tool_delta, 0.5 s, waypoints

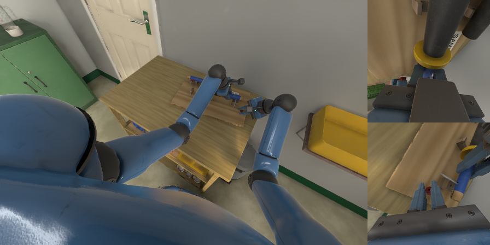R 317 580 462, -35 80 48, -32 -58 75, 15. L 259 564 561, 50 84 22, 32 -42 85, 25. Base. Camera 1438, 0 83 55, 100 0 0

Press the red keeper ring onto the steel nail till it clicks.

R551488500503465422491 L500493518509504494487 B500500500
